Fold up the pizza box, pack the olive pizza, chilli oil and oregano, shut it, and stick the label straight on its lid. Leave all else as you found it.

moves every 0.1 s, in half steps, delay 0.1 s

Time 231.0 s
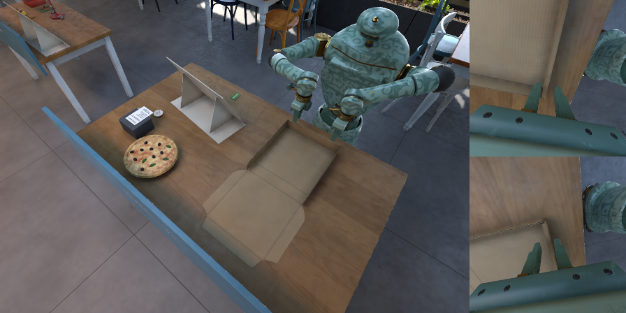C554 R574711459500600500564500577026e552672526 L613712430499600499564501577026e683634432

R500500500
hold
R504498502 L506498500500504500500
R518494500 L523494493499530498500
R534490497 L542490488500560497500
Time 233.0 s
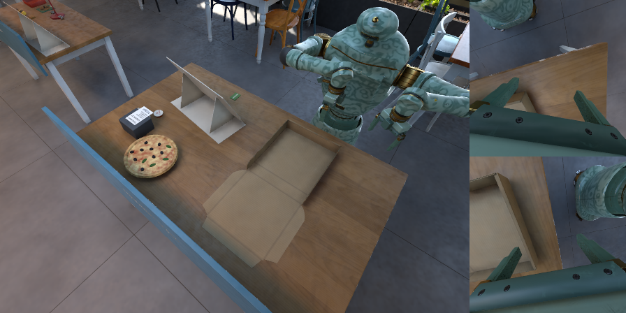C554 R609701456505600496564500577110e564662514 L656701417492600501528503404110e730657418

R544488496494500492500 L549488487499574508500
R541488496495498494500 L549488487498572507500
R541486496495498494500e515506484 L551486486498572507500
R544488496495500494500e517506483 L549488487498572507500
R540490498495500494500e514500488 L546490490500568506500
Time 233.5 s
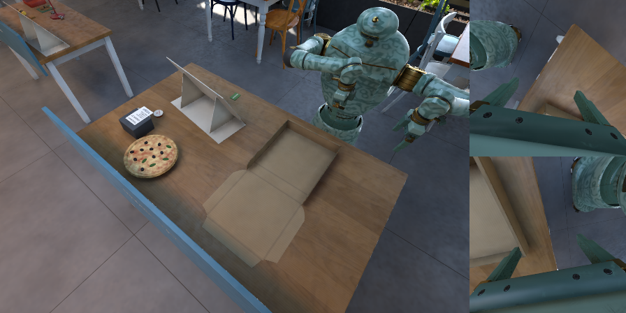C554 R621697455511599491563500577110e567662511 L670698412486599507459501409110e744665421

R526492499 L529494494500542503500
L509496498
L501498502500502500500
hold
hold
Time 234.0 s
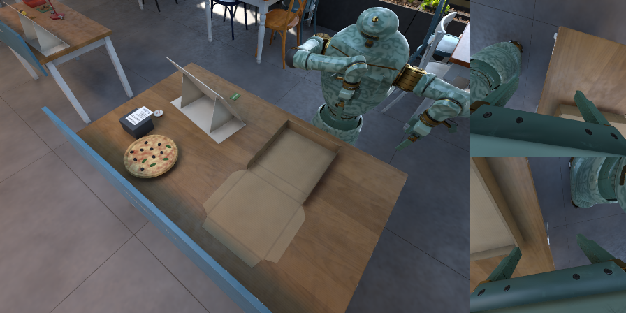C554 R625696454513599489563500577110e569661509 L675697411486598511436499423110e748667423

hold
R500492503e501484507 L500492503e498494501
R501478502e505460515 L501478502e498484501
R503462503e510444518 L503464503498500501500e498472504
R501454504e511438519 L503454503e498464507
R501448504e513438518 L501448502e495462507
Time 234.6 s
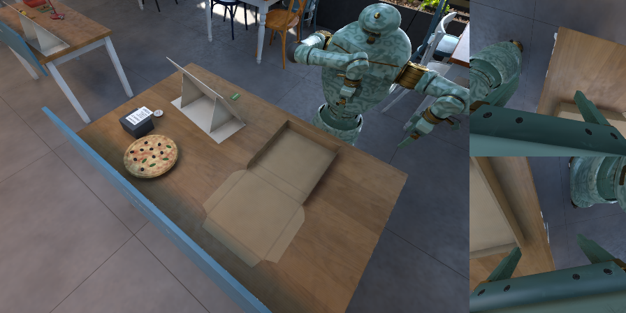C554 R626691454513599489563500577110e571654512 L675692411486598510437499423110e748664424

R501458502e512454514 L500456503e497468505
R500466500e510462512 L501466502e500468506
R501464502e510460512 L501466502e499466508
R501460502e512458514 L500460503e498462507
R501460502e513456512 L498458501e498458507
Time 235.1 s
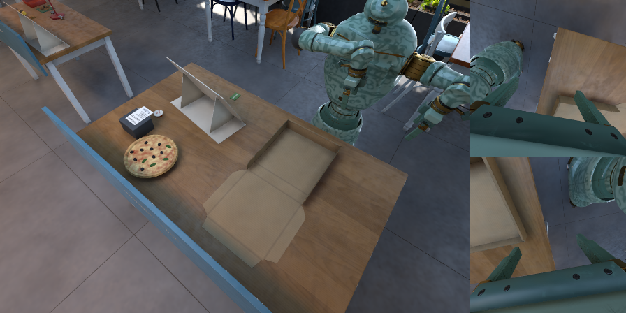C554 R626680455513599489563500577110e574640516 L675681412486598510436499423110e747654425

R501460502e513456512 L500460500e499458508
R500456500e513456512 L500458500e499456508
R500456500e512456511 L501456502e499456508
R500462500e511462509 L501462502e498462507
R500468500e509468508 L500468500e497468505
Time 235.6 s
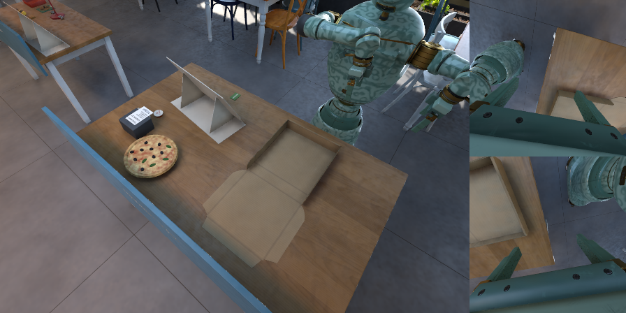C554 R626668455513599489563500577110e578627519 L675669412486598510437499423110e747641427

R500462500e511462509 L499462498e497462505
R501462502e509464508 L500462500e498462507
R500468500e508468506 L501468502e497466505
R499478498e508474506 L500478500502500499500e500468506
Re504488502 L497490500
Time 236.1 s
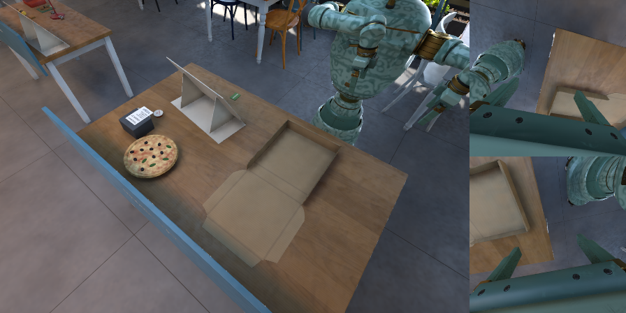C554 R626658454513599489563500577110e582616521 L675659411486598510437499423110e746630429

hold
L500500500
hold
hold
hold
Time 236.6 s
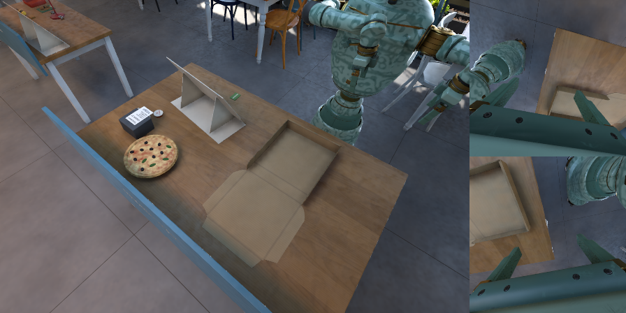C554 R625658454513599489563500577110e582616521 L675659411486598511437500423110e746629429

B500501499
B500503498
R500498500 B500505496
R500498500502500499500 B500508494
B500511493
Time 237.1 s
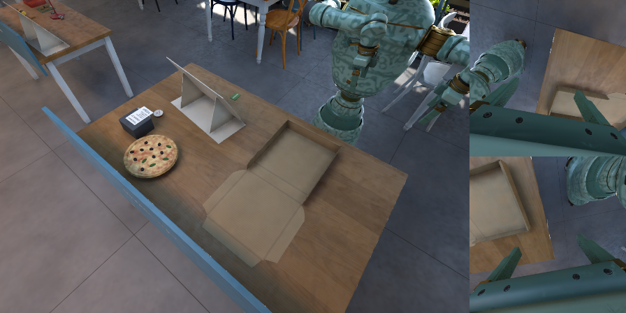C554 R625658454513599489564500577110e583616521 L675658410486598511436500423110e746629427

B500513491
B500515488
B500517487
R501498501 B500520485
B500523483
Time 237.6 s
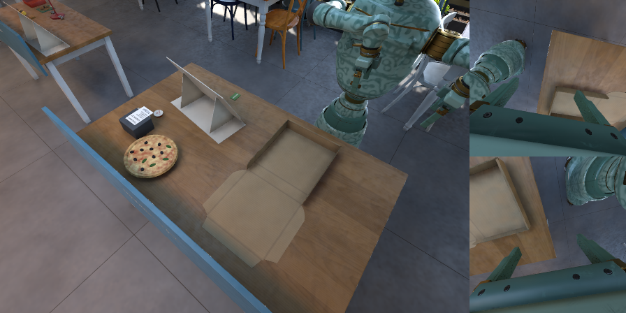C554 R627658451513599489567499574110e588616520 L675658405487598512433500426110e746629418

B500525482
B501527480
B501529478
B500532476
B500534475
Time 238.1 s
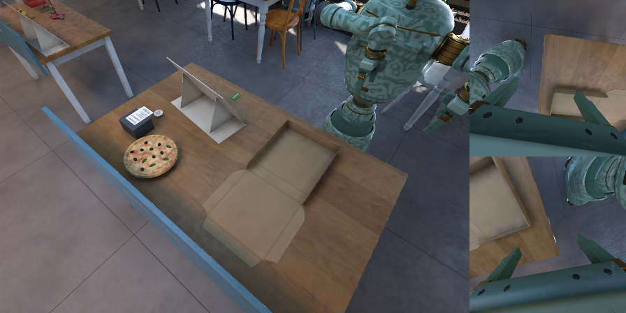C554 R630658446512599488572499569110e595616518 L674658398488598513428500431110e747629407

B501535474
B501537472
B501540471
B501542469
B501543468
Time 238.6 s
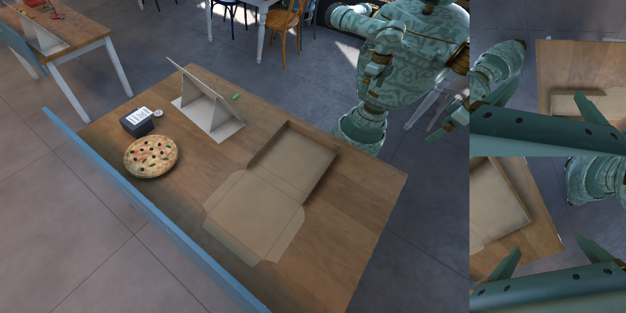C554 R634658438511599487580499560110e609616513 L672658385489598514420500440110e745629383

B501545467
B502546465
B502548464
B501550463
B501550462
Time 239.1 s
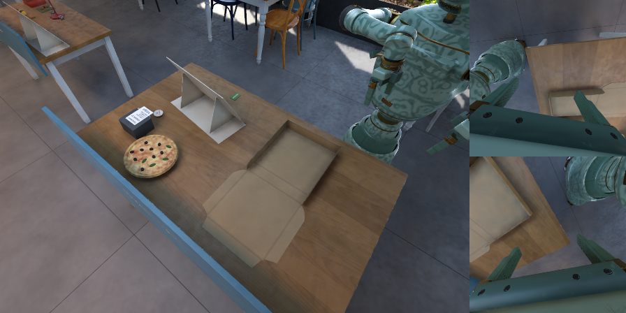C554 R638658428509599485587499549110e623616505 L668658370491598515413500451110e740629358

B502551462
B502553461
B502555459
B502555459
B502555459
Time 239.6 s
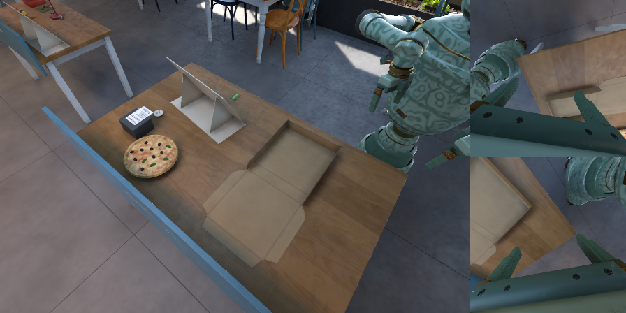C554 R640658418507599484593499537110e634616497 L662658356493598516407500463110e732629337

B502557458
R500500500 B502557458
B502558457
B502558456
B502558457
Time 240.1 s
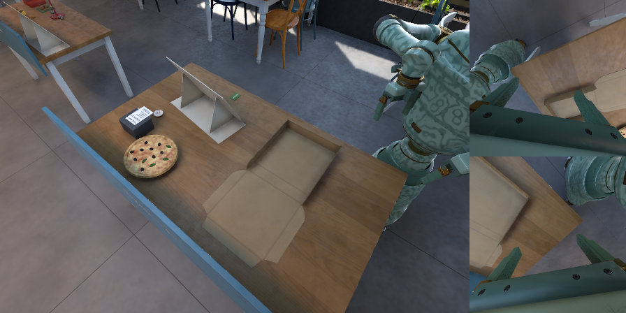C554 R640658403504599483598500519110e650616481 L651658338496598517402500481110e715629305

B502559457
B502559456
B502558456
B502559456
B502558457
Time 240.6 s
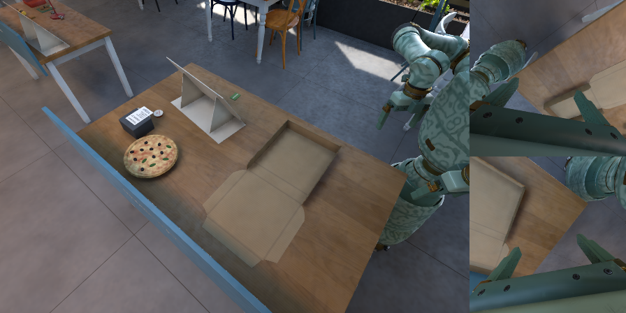C554 R638658390501599483600500502110e661616465 L638658325499598518400500498110e696629280

B502558457
B502557458
B502557458
B502556458
B502555459
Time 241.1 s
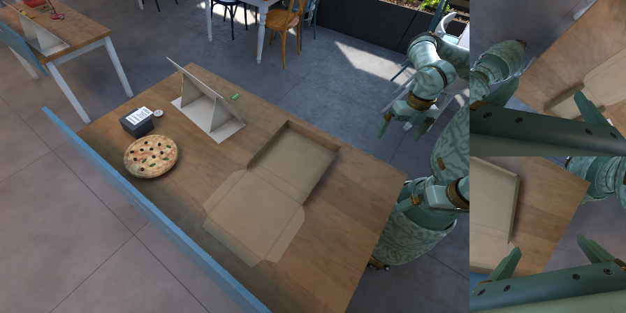C554 R634658378498599483599500486110e669616448 L623658313502598517401500514110e673629260

B502554460
B502553460
B502553461
B502551462
B502550463
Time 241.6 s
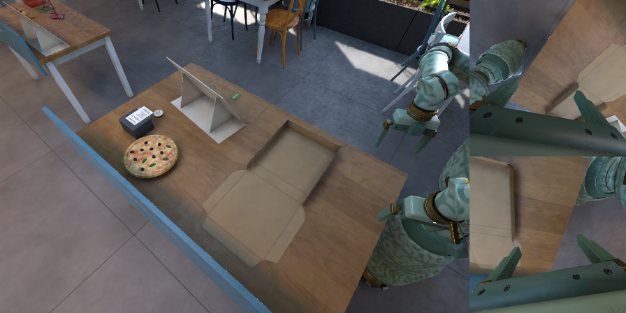C554 R629658368496599483596500472110e673616434 L609658305505598517404500528110e653629247

B501549464
B501547465
B501546465
B501544467
B501543468
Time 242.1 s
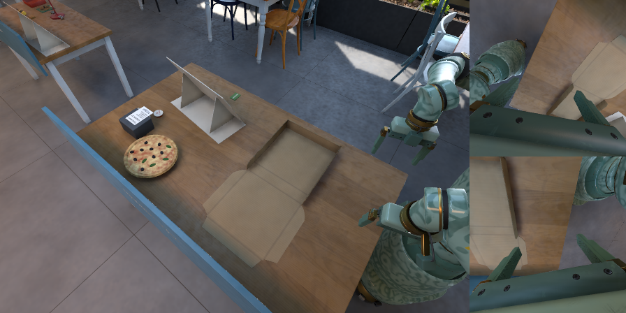C554 R622658358493599484591500458110e676616416 L593658300507598516409500542110e626629235

B501541470
B501539472
B501536473
B501534474
B501533475
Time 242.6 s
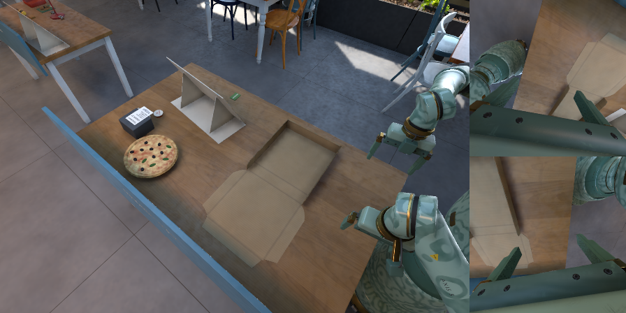C554 R616658352492599485585499448110e676616403 L580658297509598515415500552110e606629229

B501530478
B500528480
B500526480
B500523482
B500522484
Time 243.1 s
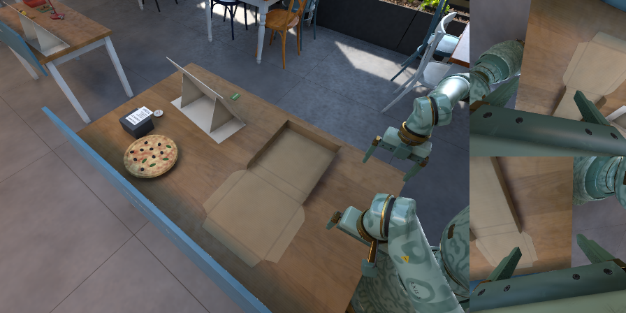C554 R612658348490599486581499442110e676616396 L572658296510598514419500558110e594629226

B500519486
B500516488
B500514490
B500512491
B500509493
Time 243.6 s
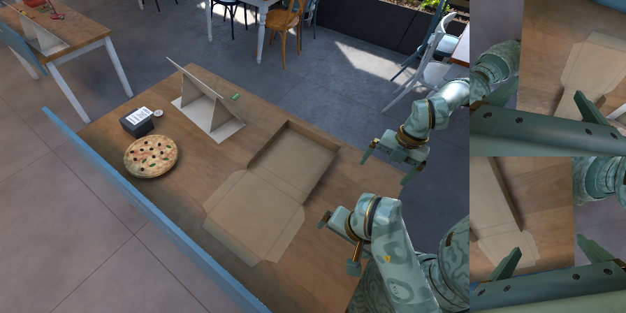C554 R609658345490599486578499438110e675616389 L566658295511598514422500563110e585629225

B500507495
B500504497
hold
hold
hold
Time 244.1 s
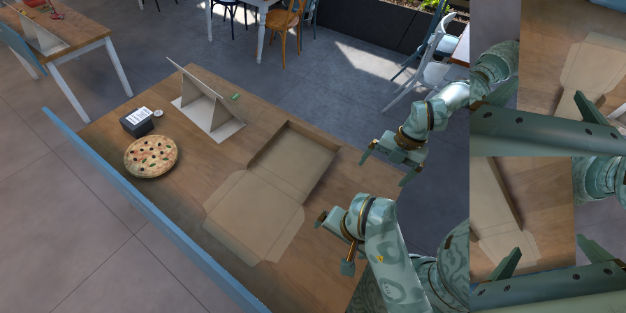C554 R607658344490599487577499436110e675616388 L564658295511598514423500564110e582629224

B500502499
B499504498
B499507496
B499510495
B498513493
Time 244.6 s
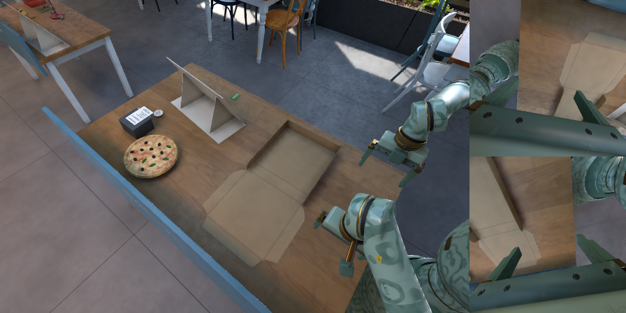C554 R607657343489599487576500436110e674616385 L563658295511598514424500565110e580629223

B497516492
B497518491
B497521489
B497524487
B496527486
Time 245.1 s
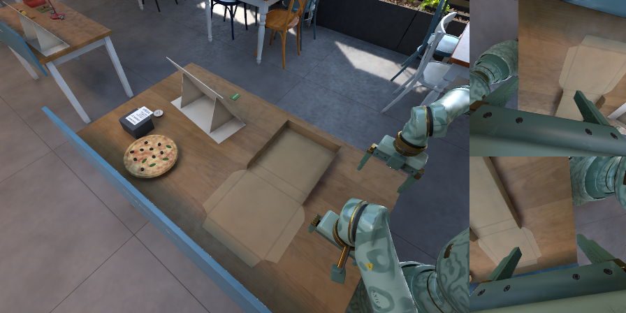C554 R604658339489599487574499433110e672616377 L558658291512598513426500567110e571629219

B495529485
B495532483
B496534482
B495536481
B494538480
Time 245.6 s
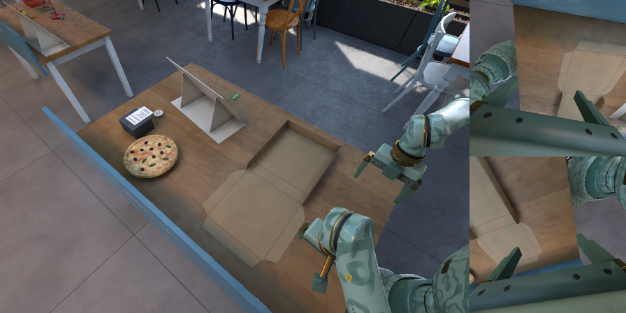C554 R599657331488599488570500429110e670616367 L550658287512598512430500571110e561629214

B495540479
B495542478
B494544477
B493546476
B493547476
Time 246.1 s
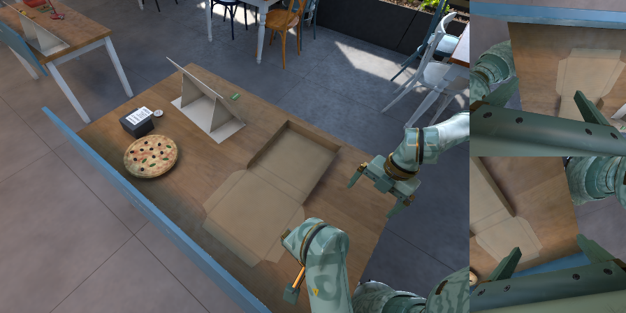C554 R589658320487599489563499423110e662616348 L537659280514598511437500578110e538629206

B494548475
B494550474
B493551474
B493551473
B493553472
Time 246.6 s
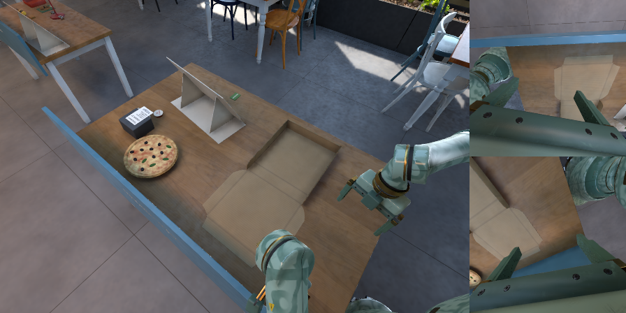C554 R579658310486599490556499417110e655616333 L523659275515598510444500583110e521629202

B493553473
B493553473
B493553473
B493554472
B493553472
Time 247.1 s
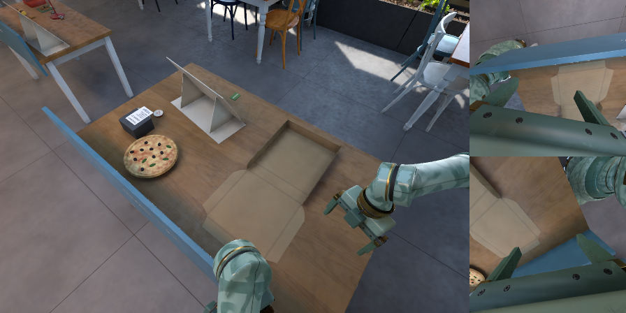C554 R565658299485599491547499412110e644616314 L507658270515598508453500588110e496629198

B493553472
B493552473
B493551473
B493551473
B493550474
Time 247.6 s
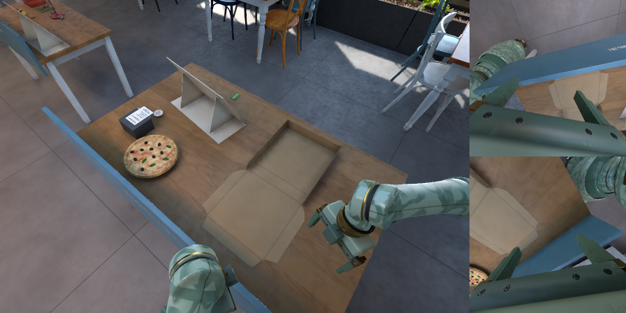C554 R551658290484599493537499407110e631616296 L490658268516598507463500593110e471629197

B493549475
B493548475
B494547475
B494545477
B494543478
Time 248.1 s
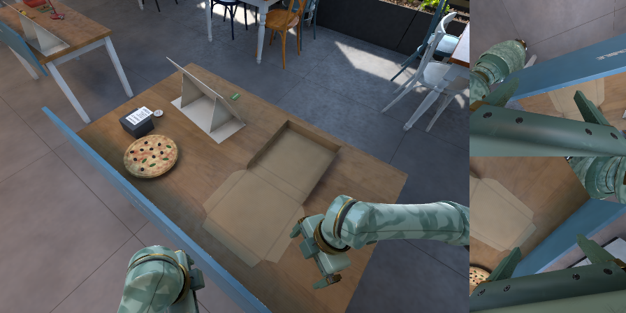C554 R537658283484599495528500404110e617616281 L474658266517598505472500596110e448629198

B494541478
B495539479
B495537481
B495536482
B495533483
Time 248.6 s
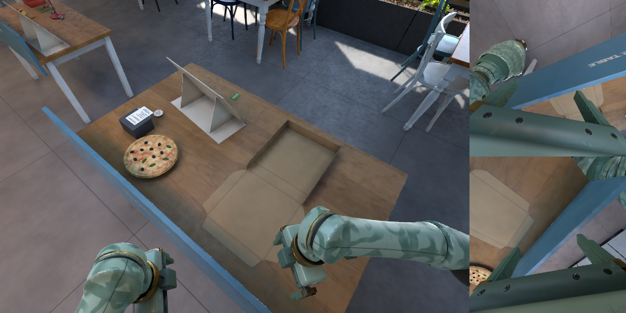C554 R524658278483599496519499402110e602616268 L459658267517598503481500598110e426629201

B495531484
B496528486
B497525487
B497522488
B497520489
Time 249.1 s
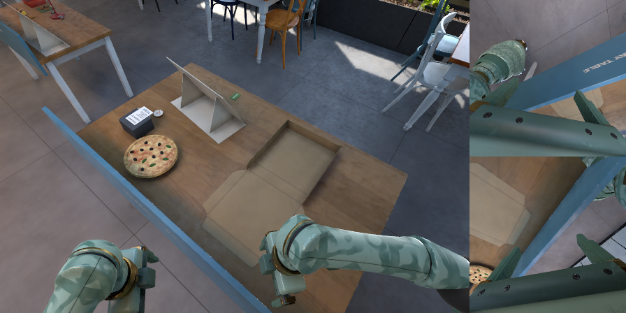C554 R516658275483599497514500401110e595616262 L450658268518598503486500599110e416629204

B497517491
B498514493
B498512494
B499509495
B499506497
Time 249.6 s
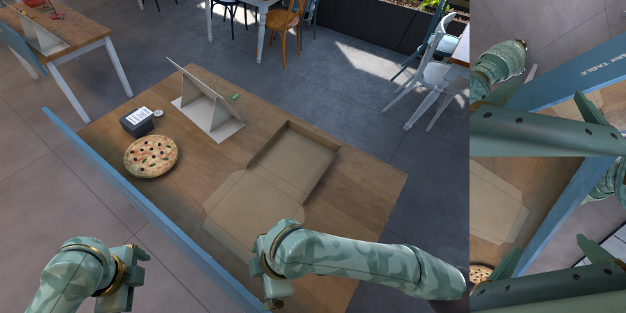C554 R511658274483599498511499401110e589616258 L445658269518598502489500599110e409629206

hold
B501502499
B502505497
B504509495
B506513493
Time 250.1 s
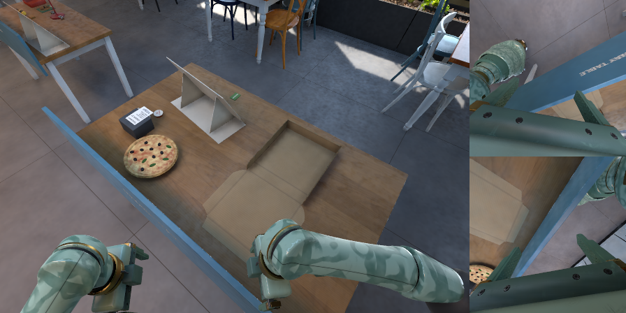C554 R509658274483598498510500400110e587616258 L444658270517598502490500600110e405629208

B507518490
B509523487
B511527485
B513531483
B515535481
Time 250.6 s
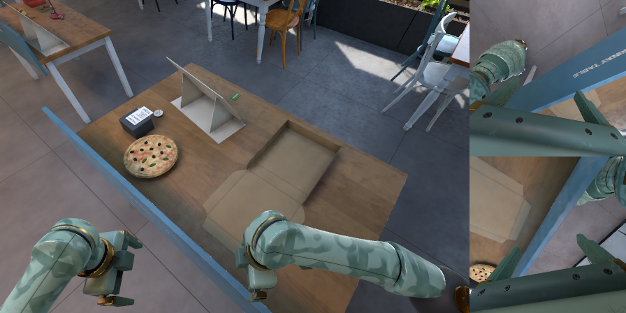C554 R502658280483599499505500400110e578616260 L436658278518598501495500600110e394629219

B516539478
B518542476
B519546475
B521549473
B522551472
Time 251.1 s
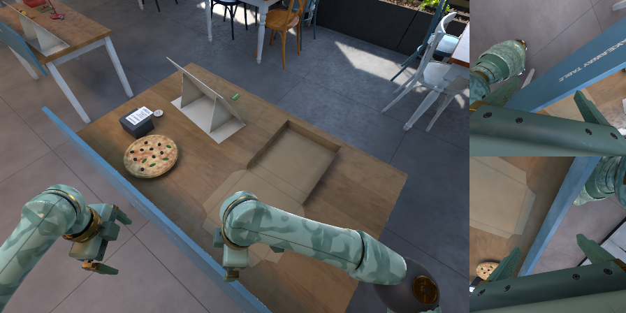C554 R491657289483598500497500400110e566616263 L425658293517598500503500600110e380629236

B523554470
B524556469
B525559468
B525560467
B526561466
